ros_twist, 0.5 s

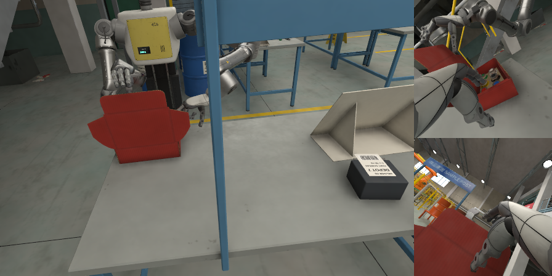R 743 -17 1101, 80 18 -57, 56 13 82, 104, tips 9 -10 133, 25 110 136, 6 112 135, -12 113 132. L 646 176 914, -2 -31 -95, -10 95 -31, 85, tips 10 0 134, 26 -101 135, 7 -101 135, -11 -44 71. Base. Camera 1569 216 1409, -84 3 -54, 8 99 -8

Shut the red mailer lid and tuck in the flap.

right_twist: {linear: {x: -0.001, y: -0.003, z: 0.000}, angular: {x: 0.00, y: 0.00, z: 0.00}}
right_gripper: {position: 0.104}
right_thumb: {thumb_x: 0.000, thumb_y: 0.000, thumb_z: 0.000}
right_index: {index_x: 0.000, index_y: 0.000, index_z: 0.000}
right_middle: {middle_x: 0.000, middle_y: 0.000, middle_z: 0.000}
right_ring: {ring_x: 0.000, ring_y: 0.000, ring_z: 0.000}
left_twist: {linear: {x: 0.000, y: -0.002, z: 0.000}, angular: {x: 0.00, y: 0.00, z: 0.00}}
left_gripper: {position: 0.085}
left_thumb: {thumb_x: 0.000, thumb_y: 0.000, thumb_z: 0.000}
left_index: {index_x: 0.000, index_y: 0.000, index_z: 0.000}
left_middle: {middle_x: 0.000, middle_y: 0.000, middle_z: 0.000}
left_ring: {ring_x: 0.000, ring_y: 0.000, ring_z: 0.000}
cmd_vel: {linear: {x: 0.000, y: 0.000}, angular: {z: 0.000}}
